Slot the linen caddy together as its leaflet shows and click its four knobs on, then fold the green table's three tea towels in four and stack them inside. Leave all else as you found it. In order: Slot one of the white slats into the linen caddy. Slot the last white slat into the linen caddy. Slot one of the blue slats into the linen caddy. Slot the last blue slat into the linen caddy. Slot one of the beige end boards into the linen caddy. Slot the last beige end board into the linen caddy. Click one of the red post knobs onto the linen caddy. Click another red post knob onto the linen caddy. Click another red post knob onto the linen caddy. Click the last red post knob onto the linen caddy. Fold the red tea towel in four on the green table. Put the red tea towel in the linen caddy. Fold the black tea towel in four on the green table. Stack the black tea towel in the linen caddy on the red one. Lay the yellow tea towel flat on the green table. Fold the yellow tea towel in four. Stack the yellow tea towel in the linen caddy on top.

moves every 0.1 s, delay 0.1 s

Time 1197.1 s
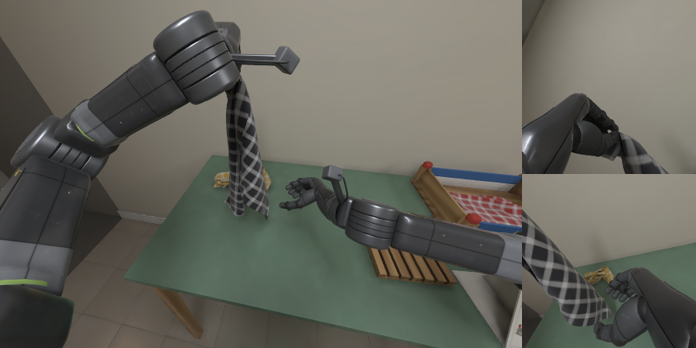C539 R516593339425558532539500592050t515514624i521579626m504579625r488580621l472581609e614570270 L483521363500565576499576435000t518458624i522447626m504456625r488453621l473452609e414545318 E512538

R507499499500497499500 L496488496499510500500
R507500498500497499500 L496489496499510500500
R507499499500497500500 L496490497498509500500
R507499498500497500500 L496491496498509500500
R507500499500497499500 L496492496499509500500
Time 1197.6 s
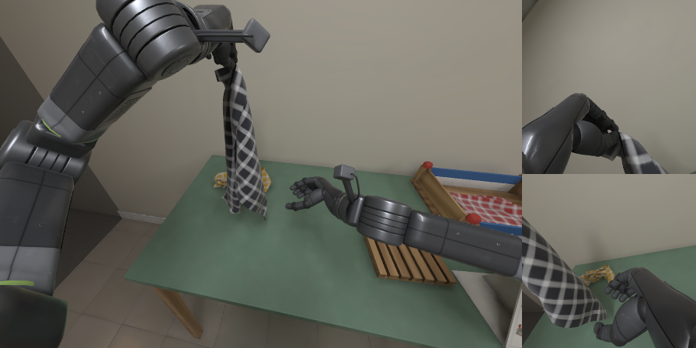C539 R519593338424558528534500594050t515514624i521579626m504579625r488580621l472581609e618569266 L482516361512567573488574434000t518458624i522447626m504456625r488453621l473452609e407546315 E512538

R507500498500497499500 L497493496499510500500
R507500498500497500500 L498495496499510500500
R506500499500497500500 L498496496500509500500
R506500499500497499500 L498497495500509500500
R506499499500497499500 L498497495500510500500
